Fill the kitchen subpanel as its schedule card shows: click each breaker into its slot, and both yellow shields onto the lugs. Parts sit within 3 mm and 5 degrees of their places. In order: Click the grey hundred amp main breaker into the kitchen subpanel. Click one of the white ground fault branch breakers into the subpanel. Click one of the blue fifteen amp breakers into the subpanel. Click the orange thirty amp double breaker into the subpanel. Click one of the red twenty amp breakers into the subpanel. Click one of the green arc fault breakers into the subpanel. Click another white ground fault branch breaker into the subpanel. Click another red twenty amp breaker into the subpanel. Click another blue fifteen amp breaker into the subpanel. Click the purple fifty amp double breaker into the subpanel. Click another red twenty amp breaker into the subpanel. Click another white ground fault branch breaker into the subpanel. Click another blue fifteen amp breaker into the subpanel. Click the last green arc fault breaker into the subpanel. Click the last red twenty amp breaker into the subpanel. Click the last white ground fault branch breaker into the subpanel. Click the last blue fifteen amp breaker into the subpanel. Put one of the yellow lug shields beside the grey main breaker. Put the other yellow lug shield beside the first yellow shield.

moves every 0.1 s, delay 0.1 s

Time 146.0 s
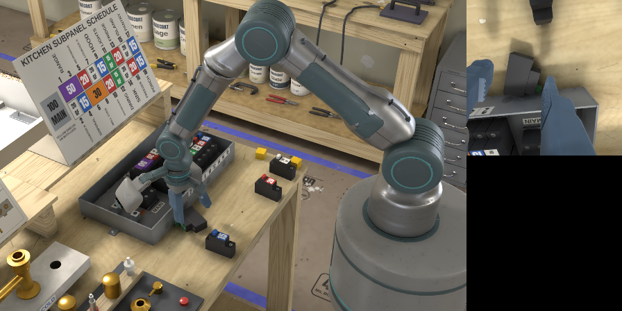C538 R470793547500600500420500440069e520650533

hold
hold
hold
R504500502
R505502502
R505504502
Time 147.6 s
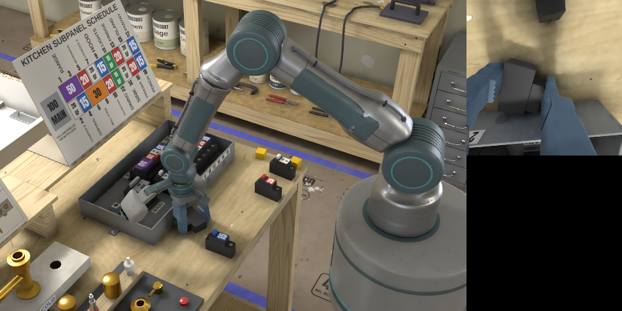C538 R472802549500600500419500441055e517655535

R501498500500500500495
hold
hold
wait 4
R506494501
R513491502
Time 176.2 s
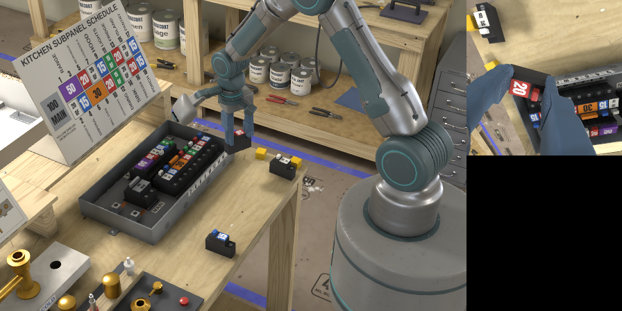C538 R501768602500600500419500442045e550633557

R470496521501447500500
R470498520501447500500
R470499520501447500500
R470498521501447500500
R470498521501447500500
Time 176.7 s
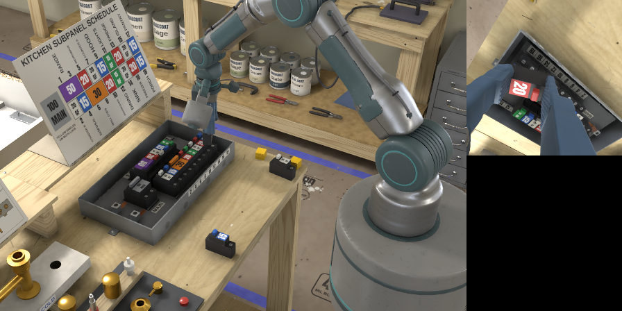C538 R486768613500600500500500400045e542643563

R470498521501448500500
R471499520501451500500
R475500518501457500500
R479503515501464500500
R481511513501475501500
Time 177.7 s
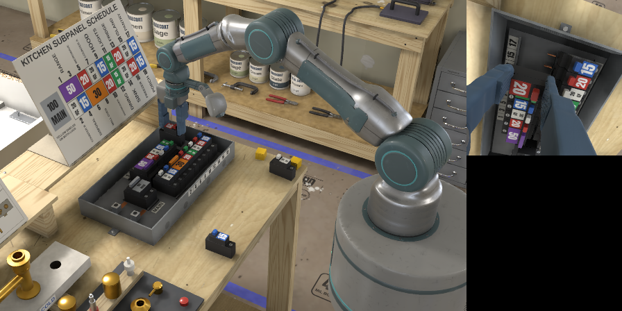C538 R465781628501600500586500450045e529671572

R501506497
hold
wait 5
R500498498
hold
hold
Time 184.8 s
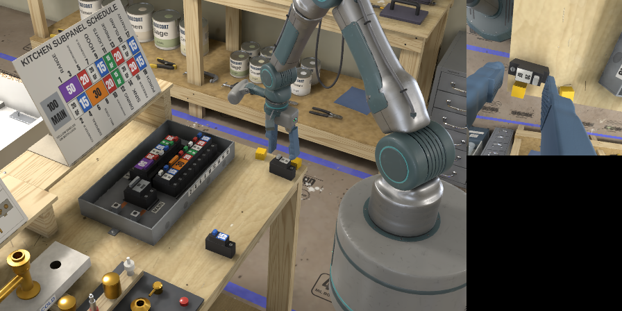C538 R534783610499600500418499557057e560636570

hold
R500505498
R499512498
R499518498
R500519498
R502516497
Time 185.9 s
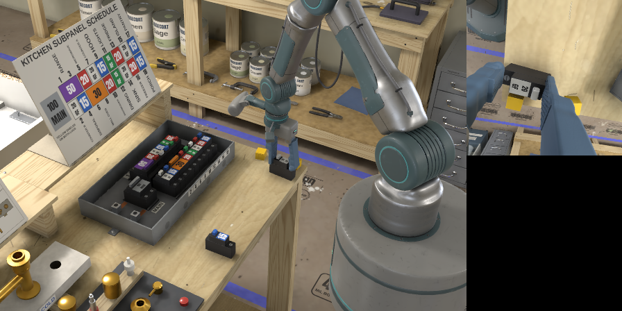C538 R534793609500600500417500556057e557643575

hold
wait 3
R500498499500500500496
hold
hold
hold
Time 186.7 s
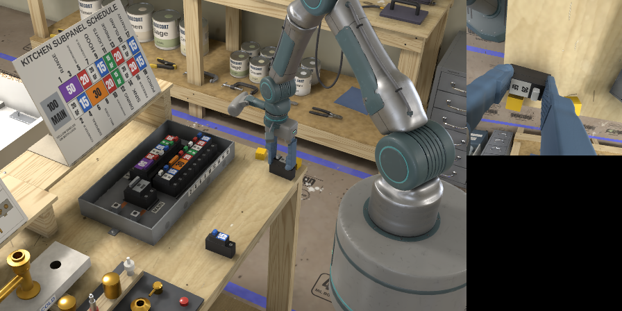C538 R534793609500600500417500556045e557643575

R500492499500499500500
R499483499
R496472500500496500500
R491464502500492500500
R484463505500481499500
R479467507500470499500
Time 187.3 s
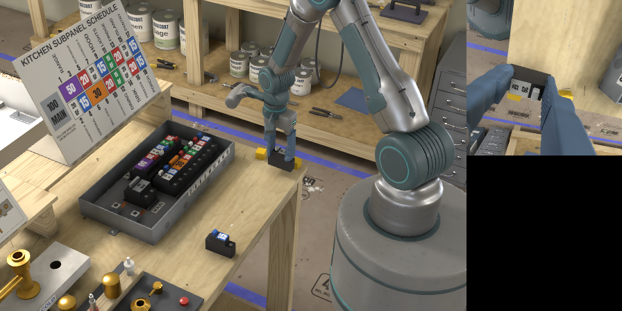C538 R532784610500600500414500551045e559637570

R472473509500459500500
R468478511500452500500
R466483512500448500500
R466487511500447500500
R466491511500447501500
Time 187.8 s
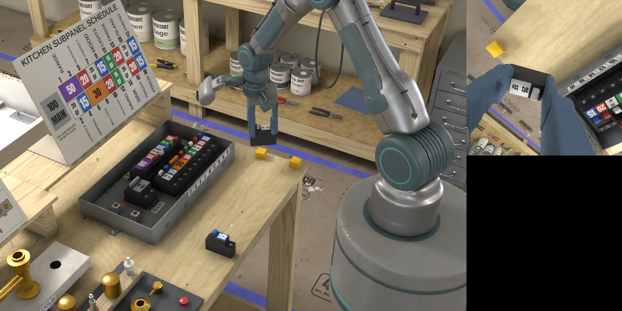C538 R518771615501600500402501481045e556635566

R466494511500447501500
R466496512500447500500
R466497512500447500500
R465498511500446500500
R465498512500446500500
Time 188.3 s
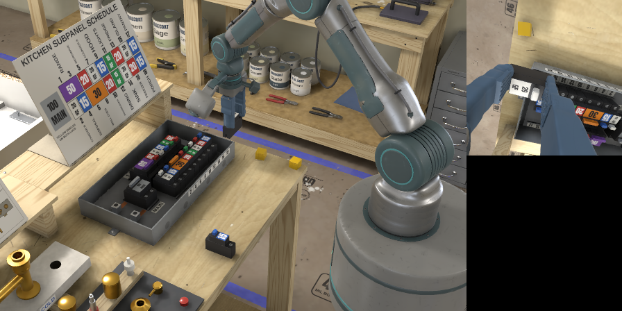C538 R500769622500600500458500409045e548642568

R464498512501447500500
R465498512501448500500
R466499511501449500500
R468499510501451500500
R472499509501458501500
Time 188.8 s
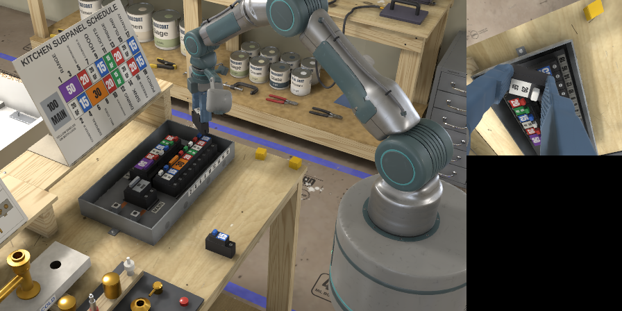C538 R482769629501600499549499413045e539654571

R477500508501467501500
R479507506501479500500
R481517504500488500490
R487527501500495500500
R495531498501498501500
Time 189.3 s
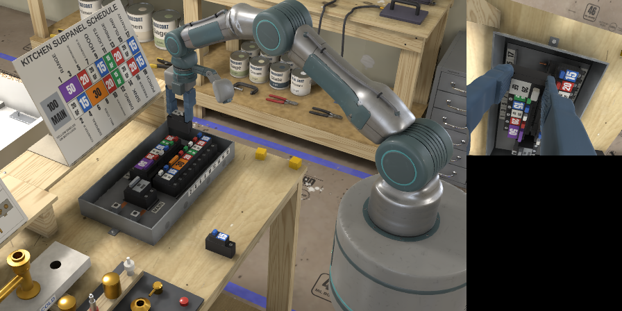C538 R469774634501600499586499449045e531671575

R500526495
R501516495
R501507497
hold
hold
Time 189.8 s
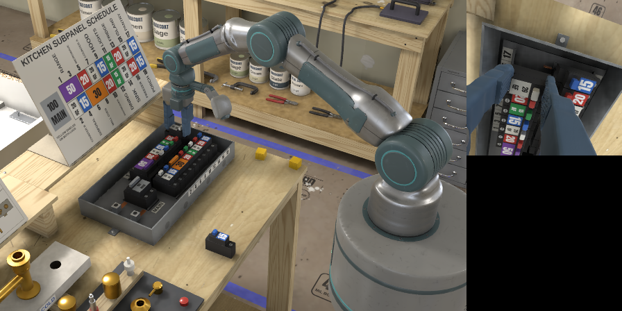C538 R468784633500600500587500450045e530674575

hold
R500501496
R499504494
R499506495
R500507497
R501509498
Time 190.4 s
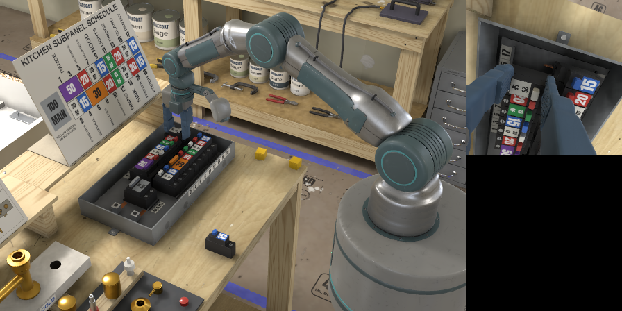C538 R467786632500600500586500450045e529675575

R501510499
R501510499
R500511499
R500514499
R500516499
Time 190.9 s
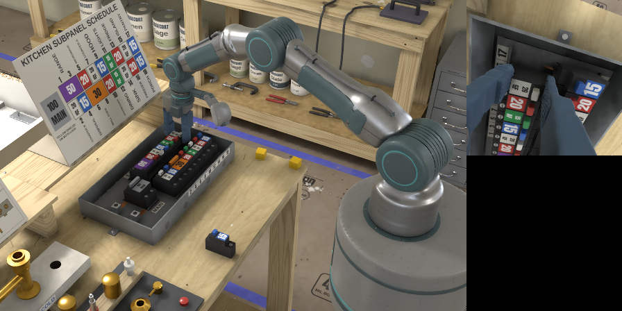C538 R468789631500600500587500450045e528678576

R500515499500500500500
R500512499
R500505499
R500498499
R500497499
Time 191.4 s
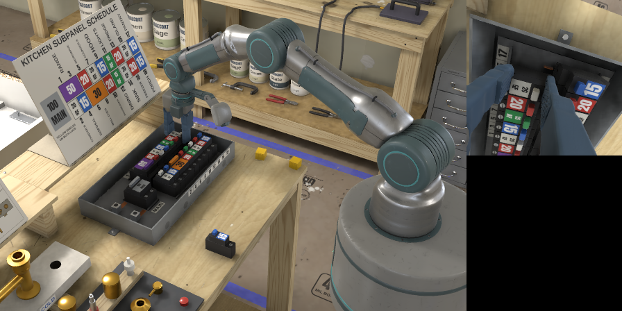C538 R468789632500600500587500450045e528678576

hold
hold
R501497498500500500500
hold
hold
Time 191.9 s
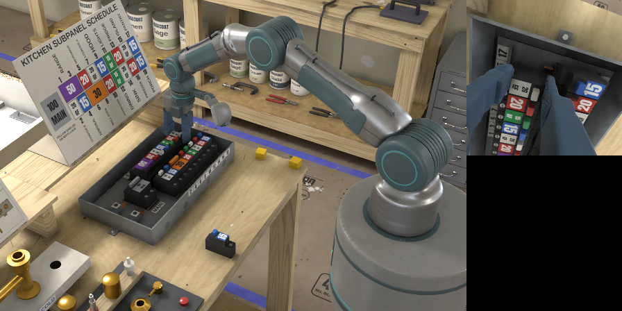C538 R468789632500600500587500450045e529677575

hold
R501498498500500500512
hold
hold
hold
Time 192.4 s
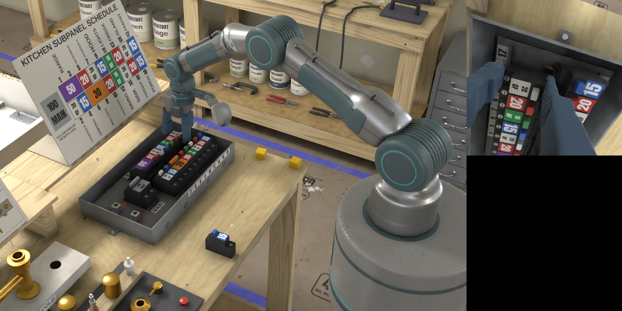C538 R468789631500600500587500450057e529676575

R501498499
R501496499
R501493498
R501487498
R501481496500501500500
R502477493500503500500
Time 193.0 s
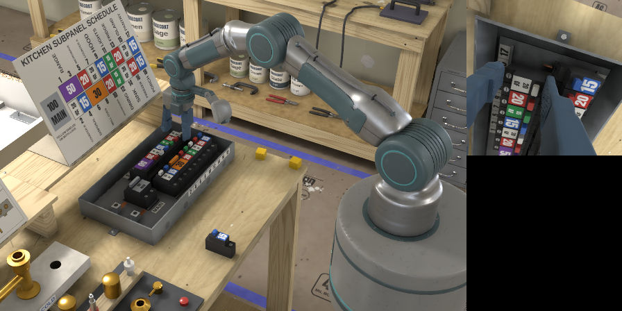C538 R468786631500600500587500450057e529675575

R503478485500509500500
R506485473500520500500
R509492461500533500500
R511496451500545500500
R512497446499552500500
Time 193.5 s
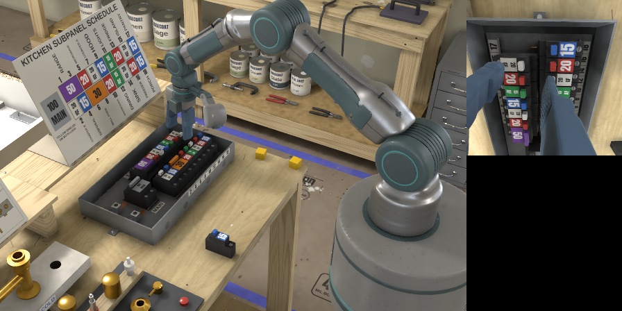C538 R470779619500600500564501423057e531662569

R513498444499555500500
R513498444499555500500
R513498443499555500500
R513498443499556500500
R513499443499556500500
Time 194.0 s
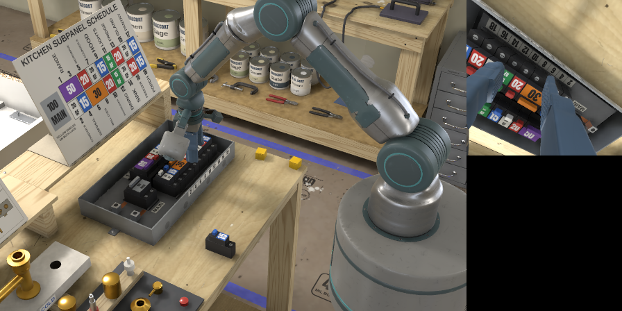C538 R477778591500600501473501404057e532647555

R513499443499556501500
R514499442499555501500
R514500442499555500500
R514501441499555500500
R513502443499554500500
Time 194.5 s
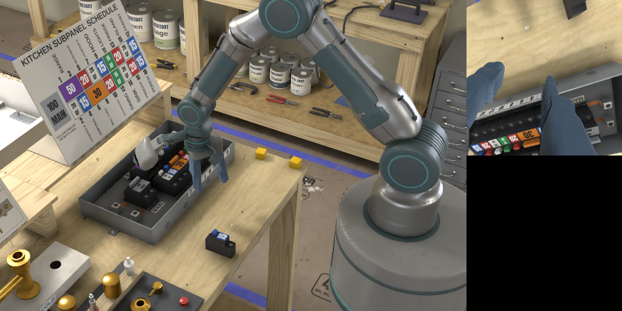C538 R484779559500600500402500479057e534636537

R512502447499551501500
R511503453499543500500
R510504459499530500500
R509505467500518500500
R507506478500509500500
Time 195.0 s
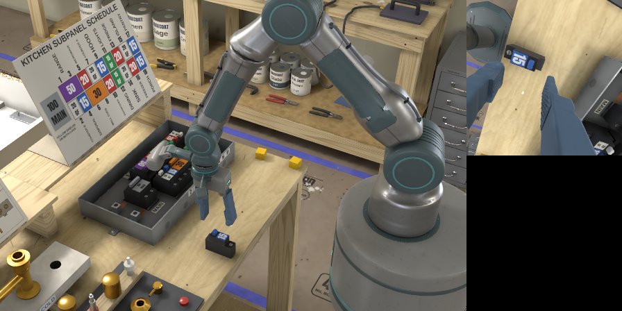C538 R488781537500600500409500542057e533633527

R504506488
R503504495499501500500
hold
hold
hold
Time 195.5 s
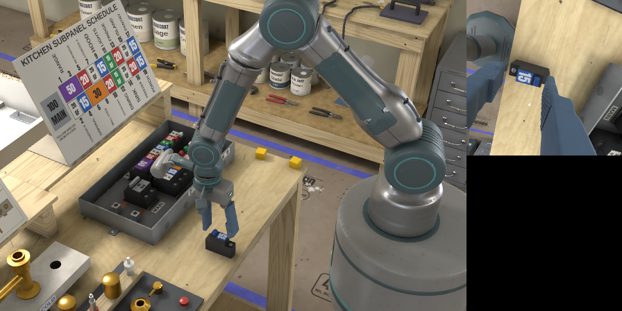C538 R489783532500600500412500547057e532634524

hold
hold
R501499502
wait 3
R500505500
R500512500
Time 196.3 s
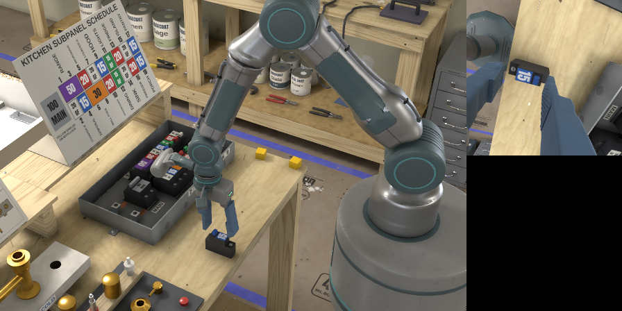C538 R489783533500600500412500547057e532634524

R500518500
R502520500
R503516499
R504510499
R503504499
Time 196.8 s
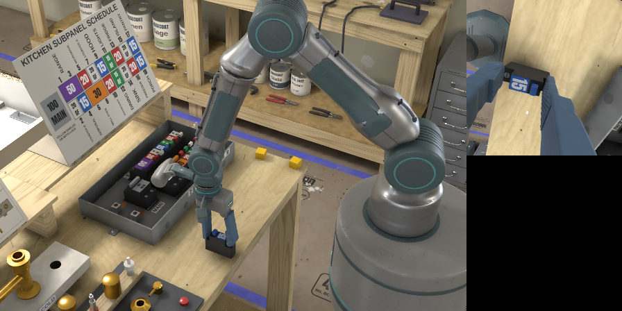C538 R489792533500600500412500547057e526640525

hold
hold
R501498501500500500485
hold
hold
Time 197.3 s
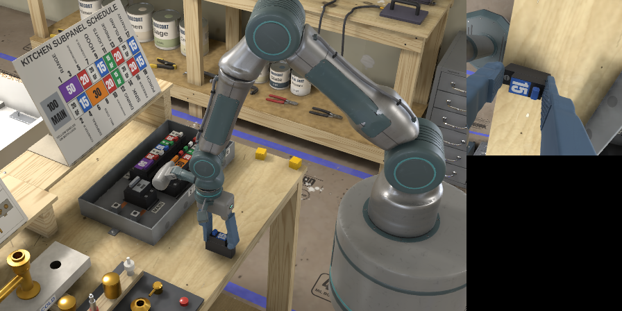C538 R490793532500600500412500547056e525641525

R501499500
hold
hold
R501492500500500500496
R501484502500499500500
R500472508500497500500
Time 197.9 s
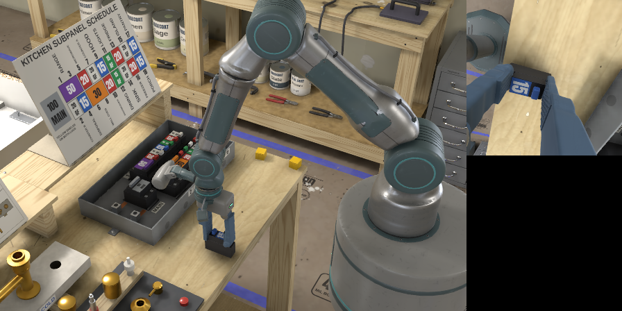C538 R489791532500600500411500547045e526640525

R499464516500493500500
R497461527500482500500
R495464537500470500500
R492470547500459500500
R491476554500451500500
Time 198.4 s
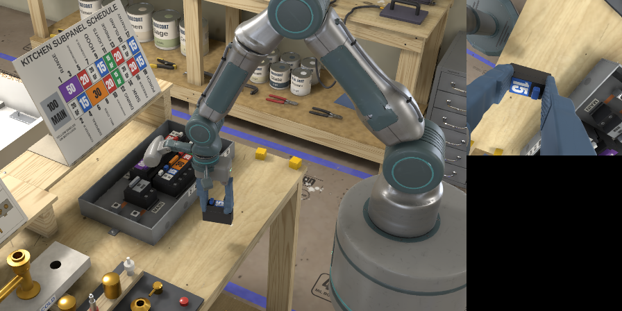C538 R488775545500600500401500516045e536631529

R491482559501447500500
R491487559501446500500
R491491558501446500500
R491494558501447500500
R491496559501447500500
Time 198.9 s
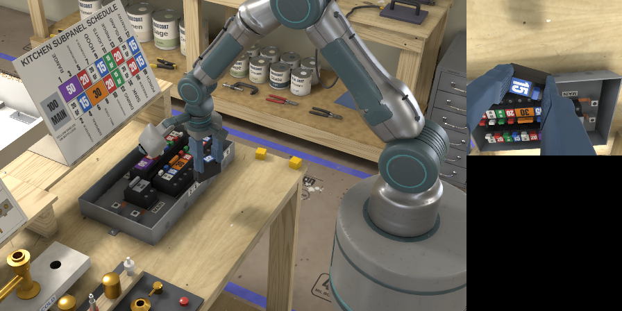C538 R482768574500600499429499430045e539633542

R491498559501446500500
R490499560501446499500
R490499560501446499500
R490498560501446500500
R491498559501447500500
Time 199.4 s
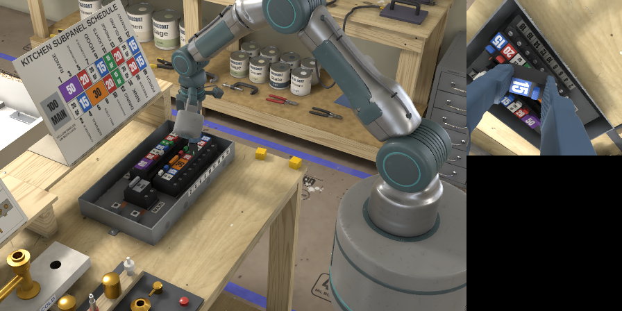C538 R477768605500600499516499401045e537644557

R491498557501450500500
R491499552501454500500
R492500544502464501500
R494502536502474501500
R496510528502485501500
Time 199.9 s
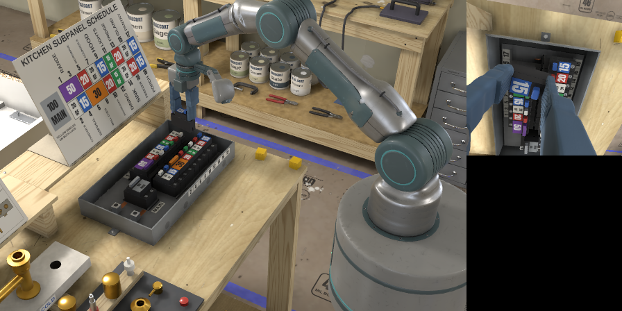C538 R472768632500600499581499441045e535661572

R496520521501492500490
R498529510
R499532500
R500526494
R501517494
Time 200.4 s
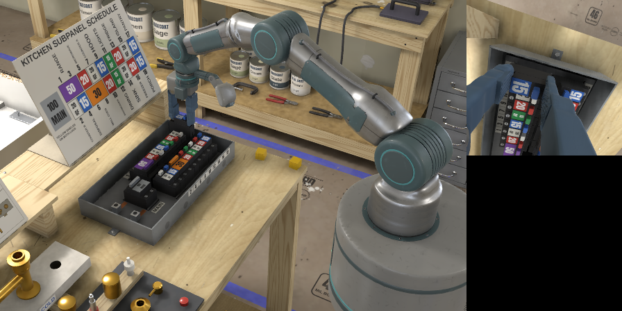C538 R471781639501600500587499450045e532675578

R501507497
hold
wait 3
R500498498
R500497496
hold
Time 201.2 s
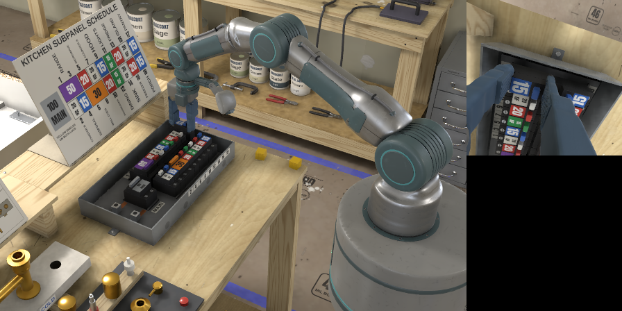C538 R471784639500600500586500450045e531677578

hold
hold
hold
R500501496
R500503493
R500505493
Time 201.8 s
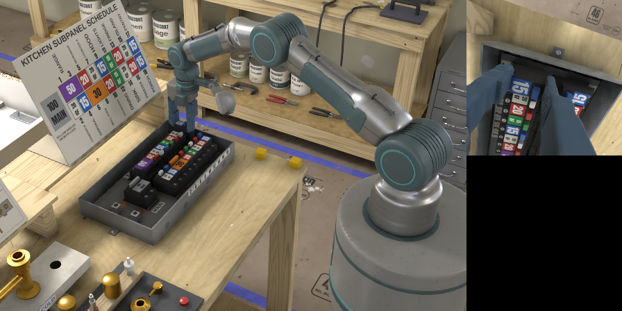C538 R471784638500600500586500450045e531676578

R500506496
R500508499
R500510499500500501500
R500510499
R501510498
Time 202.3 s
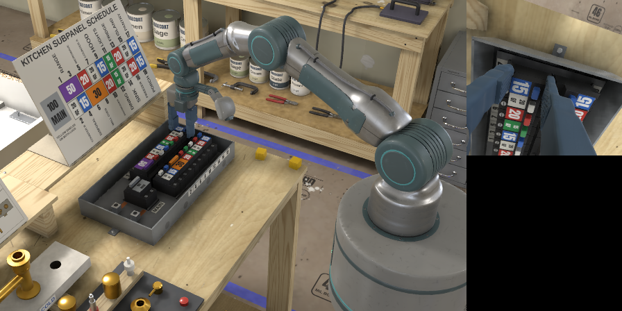C538 R470789637500600500586500450045e530678578

R501512498
R501514499
hold
R501511498
R501504498
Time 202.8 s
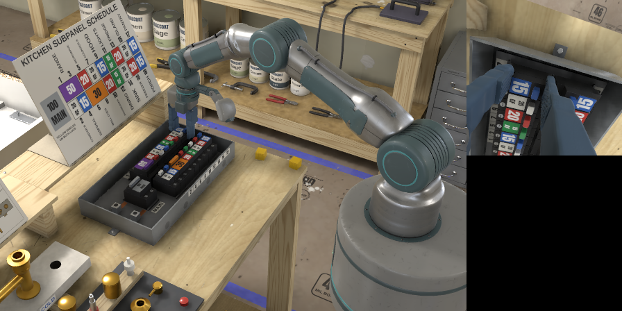C538 R471789637499600500586501450045e530680578

R501497498
R501495498
hold
hold
R501495498500500500512
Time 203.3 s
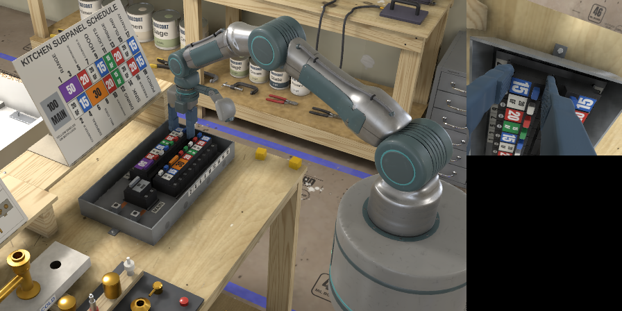C538 R471789637500600500586500450045e531678578

hold
hold
hold
hold
hold
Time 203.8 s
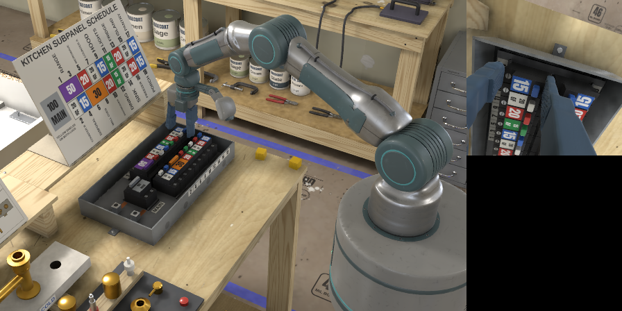C538 R471788637500600500586500450057e531677578

hold
R502498498
R502493498
R502486498
R503480498500501500500
R508478497500503500500
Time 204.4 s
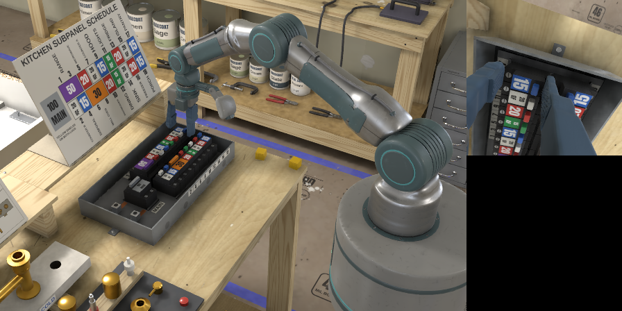C538 R471786637500600500587500450057e531676578

R518481495500511500484
R532488491500524500500
R547494488500537500500
R559496485500547500500
R565498483499552500500
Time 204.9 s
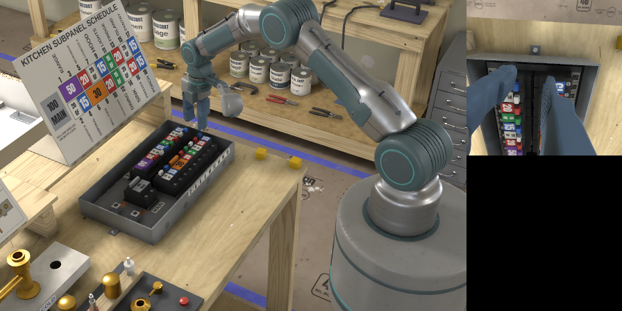C538 R483779634499600500567500426041e538661576

R567501483499553500500
R563506484499550499500
R556511485499544499500
R544518488499533499500
R532523491500519500500
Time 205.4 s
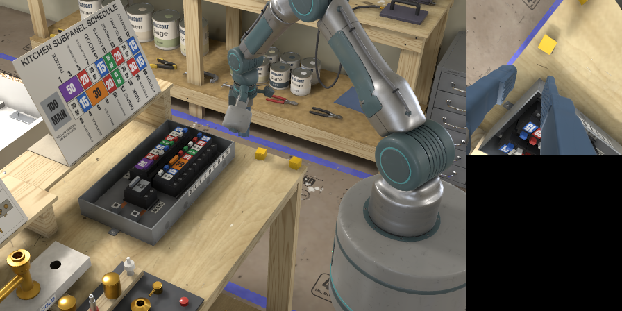C538 R515781626499600500485500401041e552645575

R520524494500508500500
R510519496
R504512498500501499500
hold
hold
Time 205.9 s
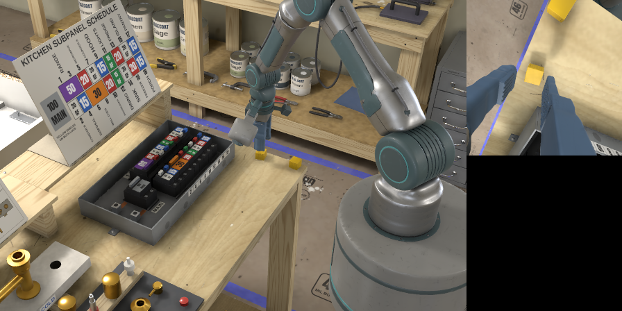C538 R524792623500600500466500406041e554649579

hold
hold
R499504500500501500500
R498510500500503501500
R499516500
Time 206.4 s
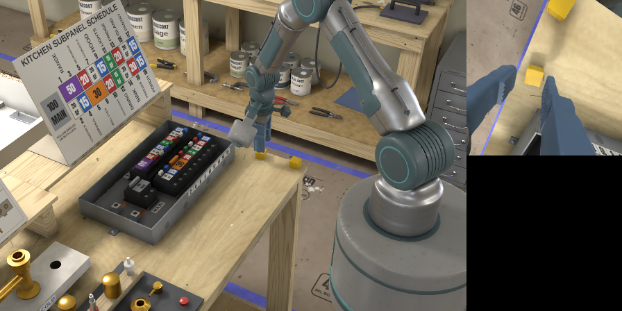C538 R524793623500600500466500406041e554649579

R500517500
R501514501
R501510501
R501504501
hold
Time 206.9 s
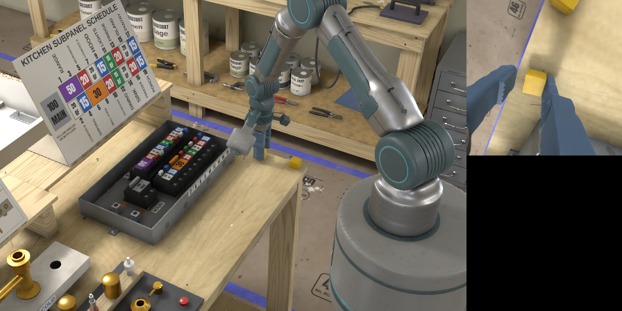C538 R524801624499600500464499407041e552655582

hold
R501498498500500500483
hold
hold
R500499499
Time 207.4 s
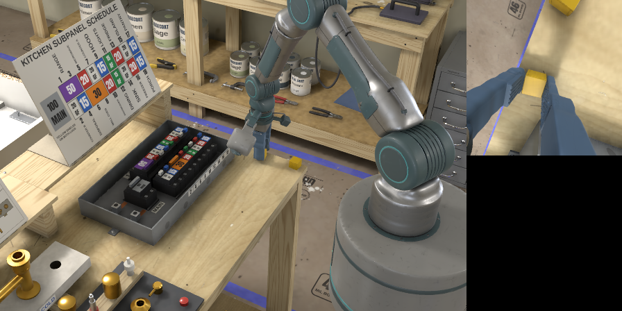C538 R524801624499600500464499407027e552655583

hold
hold
R500499499500500500496
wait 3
R500491498
R498482497
